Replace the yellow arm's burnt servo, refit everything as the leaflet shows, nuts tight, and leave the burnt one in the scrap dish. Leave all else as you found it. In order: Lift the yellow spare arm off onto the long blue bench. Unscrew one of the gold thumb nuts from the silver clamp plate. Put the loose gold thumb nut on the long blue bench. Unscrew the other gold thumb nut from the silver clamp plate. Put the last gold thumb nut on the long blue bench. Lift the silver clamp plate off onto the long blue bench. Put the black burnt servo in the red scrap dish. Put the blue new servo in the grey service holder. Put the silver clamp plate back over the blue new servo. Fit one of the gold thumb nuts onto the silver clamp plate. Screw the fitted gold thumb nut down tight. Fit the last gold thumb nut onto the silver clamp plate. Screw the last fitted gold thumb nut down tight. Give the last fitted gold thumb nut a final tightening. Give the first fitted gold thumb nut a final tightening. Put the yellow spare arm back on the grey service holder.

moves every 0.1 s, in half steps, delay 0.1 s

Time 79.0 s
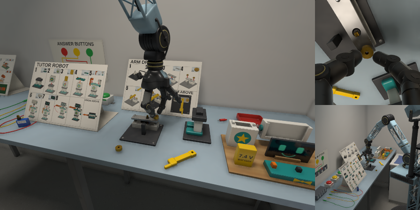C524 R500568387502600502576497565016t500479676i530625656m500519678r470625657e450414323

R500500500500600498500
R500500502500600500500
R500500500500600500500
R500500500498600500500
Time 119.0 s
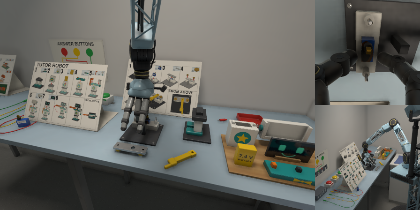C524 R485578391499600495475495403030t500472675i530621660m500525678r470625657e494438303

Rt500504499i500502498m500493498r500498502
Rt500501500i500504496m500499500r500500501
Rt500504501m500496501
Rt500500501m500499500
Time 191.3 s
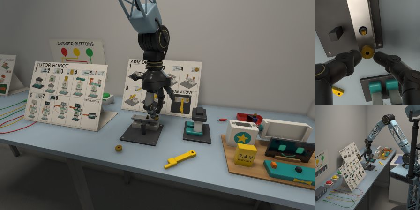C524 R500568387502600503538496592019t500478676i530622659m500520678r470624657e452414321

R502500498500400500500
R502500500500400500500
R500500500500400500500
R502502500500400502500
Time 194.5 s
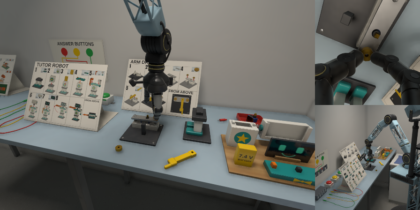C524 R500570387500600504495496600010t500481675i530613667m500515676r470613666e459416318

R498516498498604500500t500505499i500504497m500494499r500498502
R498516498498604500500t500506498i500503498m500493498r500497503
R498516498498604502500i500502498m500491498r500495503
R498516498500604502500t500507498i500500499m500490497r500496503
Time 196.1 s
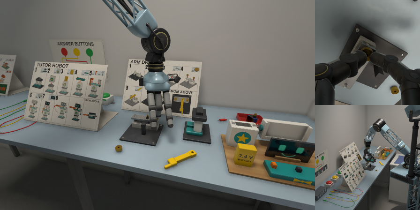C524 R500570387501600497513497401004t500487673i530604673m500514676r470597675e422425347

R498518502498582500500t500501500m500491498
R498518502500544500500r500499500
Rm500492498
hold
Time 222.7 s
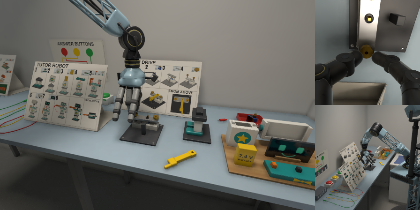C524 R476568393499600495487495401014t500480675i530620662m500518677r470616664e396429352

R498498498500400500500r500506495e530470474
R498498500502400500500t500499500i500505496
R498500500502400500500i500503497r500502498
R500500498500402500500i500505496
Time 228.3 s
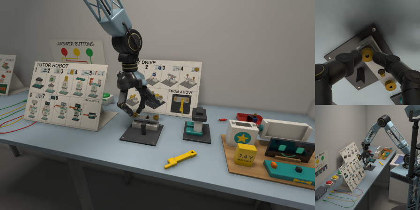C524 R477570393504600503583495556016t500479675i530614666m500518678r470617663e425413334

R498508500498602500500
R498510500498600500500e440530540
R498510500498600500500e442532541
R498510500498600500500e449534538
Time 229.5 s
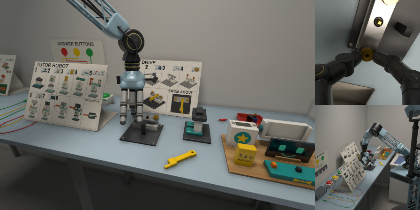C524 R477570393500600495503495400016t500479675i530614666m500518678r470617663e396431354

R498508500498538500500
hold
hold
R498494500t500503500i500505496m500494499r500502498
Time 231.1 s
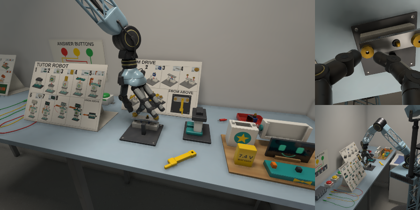C524 R476568393505600498591495458018t500478676i530621660m500520678r470621660e408418342

R500500498500404502500i500503497
R500500498500404502500
R500500500502404500500
R500498500502404500500i500503497
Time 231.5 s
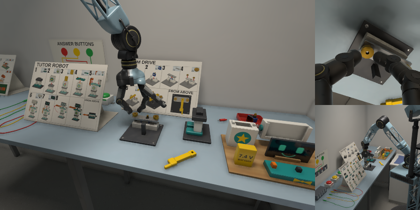C524 R476568393505600501595495530018t500478676i530620662m500520678r470625657e418414336

R502498498500404500500i500503497
R502500498500402500500i500503497
R500500500500402502500i500503497
R502498498500404502500i500503497
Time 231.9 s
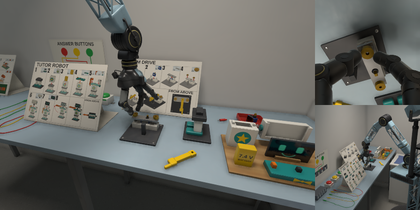C524 R476568393503600504551495586018t500478676i530617663m500520678r470625657e430411329

R502500498502404500500i500504496
R502500500502404500500e547502478
R500500500500404500500i500506495
R500500500500402500500
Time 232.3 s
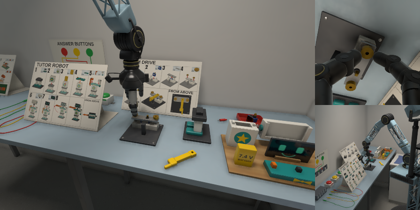C524 R476568393499600505482495598018t500478676i530615665m500520678r470625657e440410324

R502500500500400502500
R502500498500398502500i500505496
R502500500500398500500i500505496
R500500500500398500500i500505496
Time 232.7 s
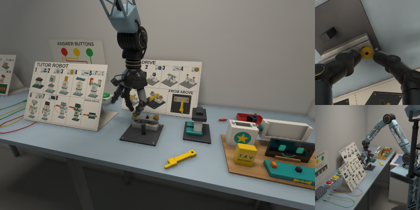C524 R476568393496600503420495559018t500478676i530619662m500520678r470625657e451412319

R500500502500398500500i500504496
R502502502500398500500
R500500500500396500500
R500500500500394502500e538516487
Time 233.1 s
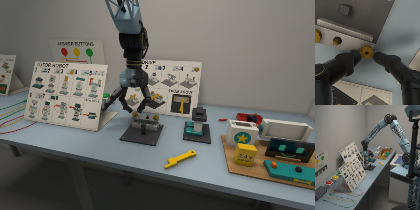C524 R476568393495600499401495486018t500478676i530623658m500520678r470625657e461415316

R500500500500396502500
R500500502500426500500
R500500500500468500500
hold
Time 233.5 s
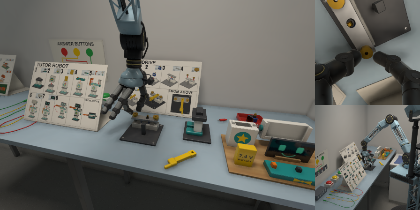C524 R477568393496600496434494425018t500478676i530624657m500520678r470625657e468419313

hold
R500504500t500501500m500499500
R500508500m500497499
R500516500t500507498i500496503m500488496r500496503
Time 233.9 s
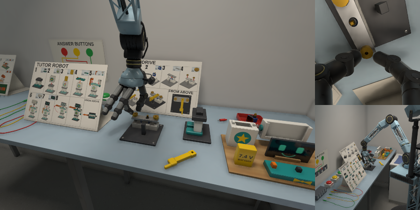C524 R476568393496600496436494424018t500478676i530624657m500519678r470625657e469419313

R500520500500508500500t500501500i500501500m500499500r500499500
R500516500502544500500t500504499i500498502m500495499r500498502
R500514500500582500500i500496504r500496504
R500514500500604500500i500493506r500494505
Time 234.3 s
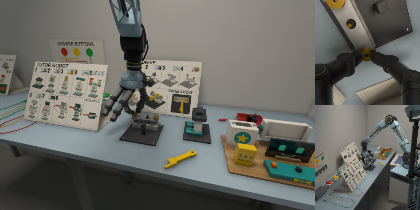C524 R476570393496600497426495433012t500480675i530624658m500515676r470623658e468419315

R500514500500608500500i500494505r500496503
R500514498500608500500i500497502r500498502
R500514498500608500500i500498502r500497502
R500514500500608500500i500498501
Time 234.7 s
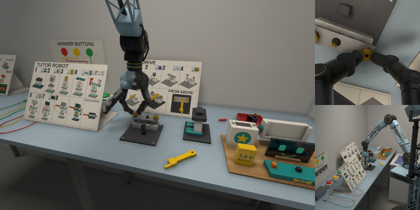C524 R476570393494600500400494503011t500481675i530617664m500515676r470618663e460416317

R500514500498606500500
R500514498498604500500i500501499r500499501
R500514498498604500500e445496531
R500514498500604500500e443498533
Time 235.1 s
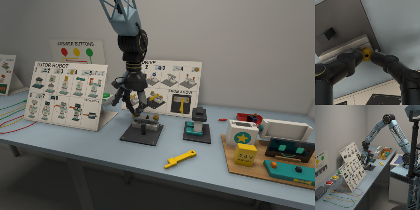C524 R476570393496600504431494572011t500481675i530611668m500515676r470614665e450413321

R500514498498602500500
R498516498498602500500
R498516498498602500500
R498516498498602500500
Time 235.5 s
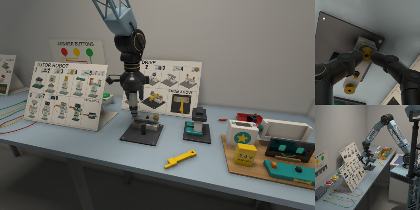C524 R476570393499600506500494600011t500481675i530614666m500515676r470614666e438412327

R498518498498602500500
R498518498498602500500
R498518498498602500500
R498520498498604502500
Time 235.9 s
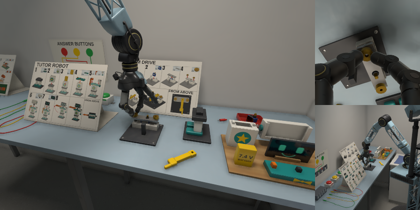C524 R476570394504600505568494573011t500481675i530614666m500515676r470614666e426413332

R498520498498604502500
R498520498498602502500e441534547
R496520499498602502500
R496520499498602502500
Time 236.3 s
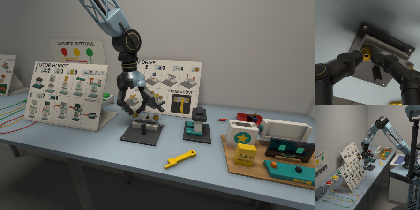C524 R477570393505600501600495506011t500481675i530614666m500515676r470614666e414416340

R496520497498602502500
R496520499498602502500i500504497
R496520499498602502500r500500499
R496520499498602502500
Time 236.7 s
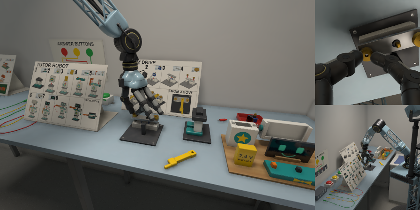C524 R477570393504600498577495436011t500481675i530615665m500515676r470614666e404423347

R496520499498600502500
R496520499498598502500e465546538
R496520499500598500500e465546534
R496520499500596500500e472542531
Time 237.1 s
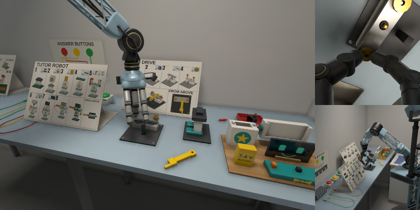C524 R477570393501600495523495403011t500481675i530618663m500515676r470614665e396430353

R496520501500568502500
R496520501500530502500
hold
hold
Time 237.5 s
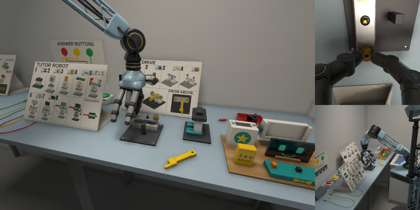C524 R477570393498600495467495406011t500481675i530618663m500515676r470614665e392435356

R496500501t500503499i500501499m500497500r500501500
R496484501500494500500t500499500i500502498m500502501r500504498
R498484500500460500500t500492501i500505496m500510502r500507495
R500488500500424500500t500489501i500505496m500514502r500509493
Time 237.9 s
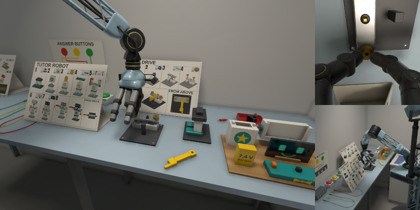C524 R476569393498600495467495406009t500481675i530618663m500514676r470615664e391434356

R502498500500404500500
R498500500500400500500t500494500i500505496e528468475
R498498500500402500500
R500498500500402500500
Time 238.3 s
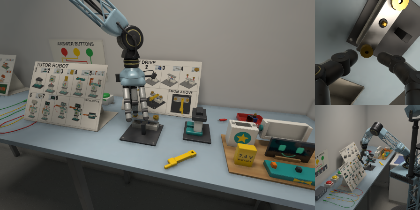C524 R476567393502600495532495405033t500471676i530622659m500527678r470624657e397427350

R502500498502402500500i500502498
R500500498502402500500
R498500500500402500500
R500498500500402500500i500503497
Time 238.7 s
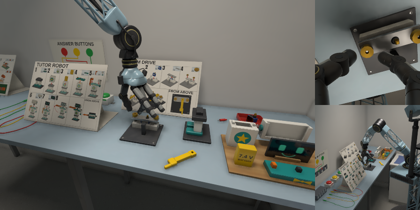C524 R476567393504600498587495451035t500470676i530622659m500528678r470625657e405420344

R500500498500402500500
R500500498502402500500
R500500500502402500500e548482470
R502498500500402500500
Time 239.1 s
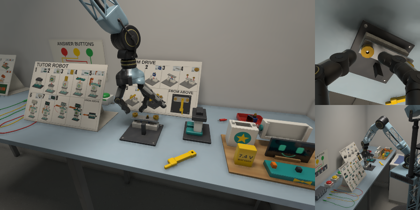C524 R476567393505600501597495523035t500470676i530622659m500528678r470625657e416414337

R500498498500402500500
R500500498500402502500
R502500498500404502500
R502500500500402500500
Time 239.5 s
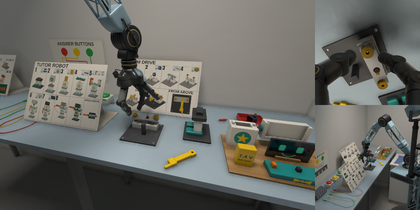C524 R476567393503600504557495582035t500470676i530622659m500528678r470625657e426411331

R502500498502402500500
R502500498502402502500
R502502500500410502500
R500516500500444500500
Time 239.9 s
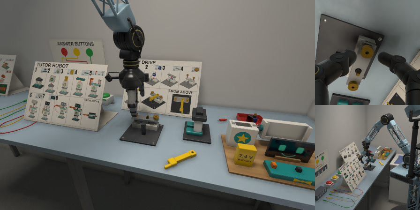C524 R476567393499600505487495599035t500470676i530622659m500528678r470625657e438410325

R500528500500480500500
R500526500
R500514500
R498506500
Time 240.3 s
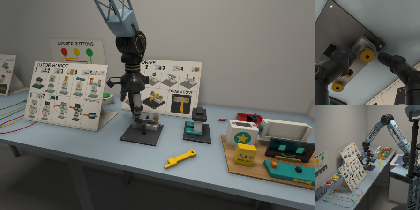C524 R476572393498600505462495592035t500470676i530622659m500528678r470625657e443413325

R500502500
hold
hold
Rt500502500i500503497m500498500
Rt500505500m500494500
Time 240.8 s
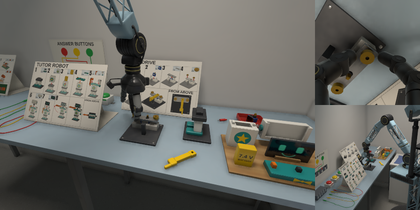C524 R476572393498600505463495593035t500470676i530622659m500528678r470625657e444413326

R500500498t500508500m500491500
Rt500510500i500503497m500494500
Rt500505500m500494500
Rt500500499m500497499
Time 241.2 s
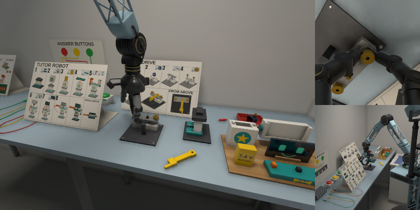C524 R476572393498600505463495593022t500477676i530621660m500522679r470625657e444413326

R500500500t500511495i500501499m500478491r500498502
Rt500523489i500498502m500462480r500494505
Rt500531485i500494504m500452471r500491507
Rt500532484i500493505m500450469r500492506
Ri500492506m500450468r500492506
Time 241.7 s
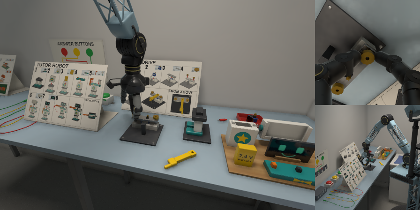C524 R476572393498600505463494593021t500478675i530616664m500521679r470617663e444413325

Ri500492505r500492505
Ri500492505r500492505
R502500500i500494504r500492505
R502502500500504500500i500493504r500492505
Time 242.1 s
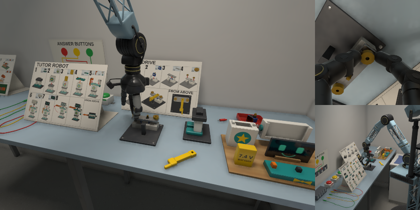C524 R476572393498600505463494593020t500478675i530607670m500521679r470609669e444413325

R500504500500538500500i500495503m500449468r500492505
R500504500498576500500r500493504
R502502500496594499500i500498501e437502534
R500502500496598499500
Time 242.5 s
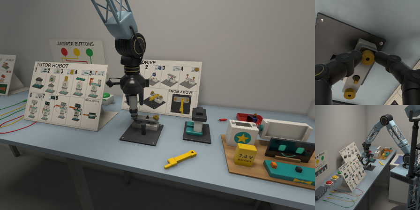C524 R476573393498600506490494599018t500479674i530601674m500521679r470599675e440413327

R498502500498598498500t500528486m500454472
R500500500498592498500
R500500500498558500500i500498500
R502502498498522500500t500529486m500452470
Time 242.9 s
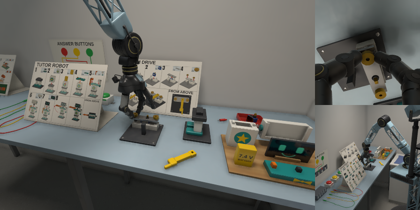C524 R476573394503600505561494579018t500479674i530599675m500520679r470597676e428414333

Ri500498501m500452470
Rt500528486i500497501
Rt500522490i500498501m500463480
Rt500508497i500500499m500486495
Rt500499500i500502499m500501500
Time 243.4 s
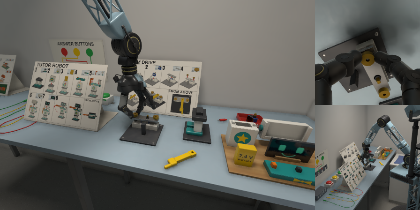C524 R476573394503600505564494577018t500479674i530595676m500520679r470597676e426414334

hold
Rt500499500
Rm500501500
Rt500497500m500503500
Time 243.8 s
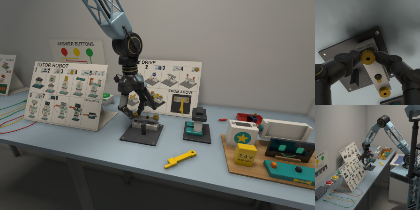C524 R476573393503600505565495576022t500477675i530597675m500522679r470597676e426414334

Rt500493500i500509495m500508499r500509495
R500500500t500491501i500516491m500508499r500516491
Rt500494501i500516490m500504499r500516490
Rt500498501i500514490m500501500r500512491
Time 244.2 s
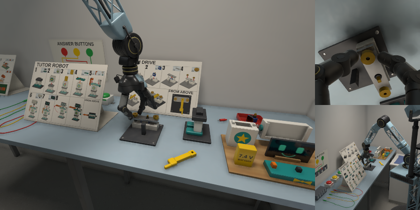C524 R476573393503600504565495576031t500473675i530602672m500527678r470602673e426414335

Ri500512491m500498500r500506495
Rr500507494
Ri500505496m500499500
R500496500i500503498r500506495
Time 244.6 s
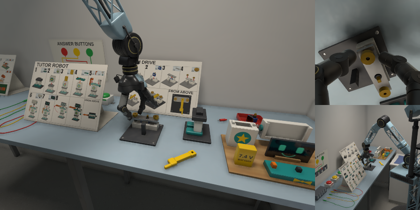C524 R476573393503600504565495576036t500469676i530622659m500528678r470614666e426414335

R500480500
R504460499500496500500
R517450494500470500500r500506495
R536452491500442500500
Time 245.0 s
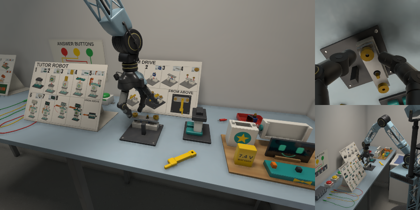C524 R476570393503600504564495576035t500469676i530625657m500528678r470615665e425412332

R548468488500424500500
R550488487500418500500r500505496
R550500487500416500500r500505496
R552500487500414500500r500505496
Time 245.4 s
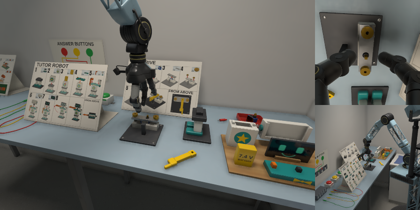C524 R485562391501600505518495598035t500469676i530625657m500528678r470618663e435409324

R552502487500414500500r500505495e563510478
R552508487500414500500e563516480
R546520488500424500500r500504496e562520486
R529534492500454500500r500503497e547524498
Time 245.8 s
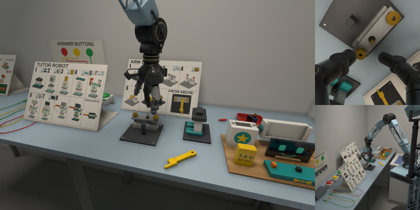C524 R495562388498600505462495592035t500469676i530625657m500528678r470621660e449411319

R508542497500484500500r500503497e527522512
R500540500500498500500e514520516
R500526500r500503497e509512511
R500514500r500503497e503506504
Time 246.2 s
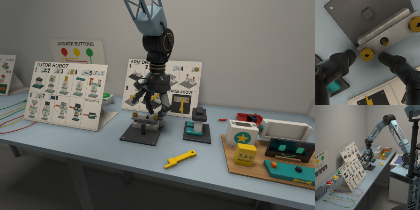C524 R499570387497600504437495578035t500469676i530625657m500528678r470619662e457416320

Rr500503497e500500502
Rr500507494
hold
Rt500502500m500498500
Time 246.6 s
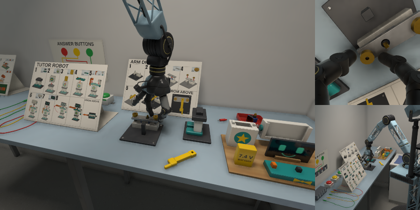C524 R499572387497600504437495578035t500469676i530625657m500528678r470618663e457417321

R502500500t500506500m500494500
Rt500509500m500491500
Rm500493500
Rt500510497i500498502m500485495r500498502
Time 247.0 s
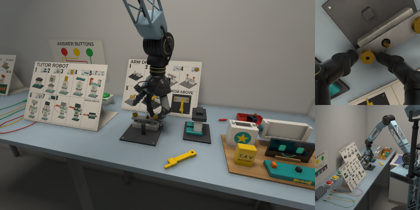C524 R500572387497600504437495578026t500474676i530625657m500523678r470625657e457417321

Rt500520491i500495504m500468485r500495504
Rt500531484i500492507m500454472r500492507
Ri500492506m500454472r500492506
Rt500531484i500492506m500453471r500492506
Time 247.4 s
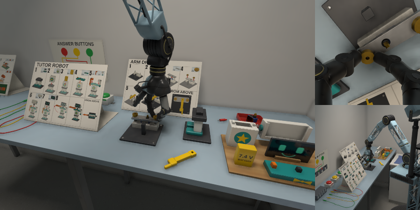C524 R500572387497600504437495578018t500478675i530621660m500519677r470621660e457417321

R500502500i500492506r500492506
R500502500500510500500i500492505r500492505
R500502500500540500500i500492505r500492505
R500502500500568500500i500493504m500453472r500494504
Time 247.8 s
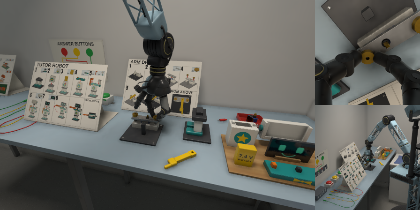C524 R500573387497600504438495578017t500479675i530612668m500519677r470612668e457417321

R498502500500582500500i500493504r500493504
R500502500500574500500
R500502500500544500500i500495503r500497501
Ri500496502r500497501
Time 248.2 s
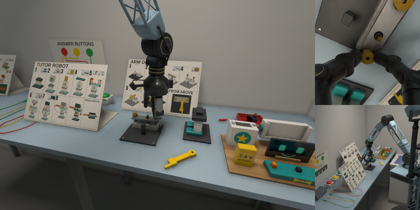C524 R500573387499600506486494599017t500479674i530601674m500519677r470601674e451416325

hold
Rr500496502
R500502500498512500500
R500502500498546500500i500499500r500496501
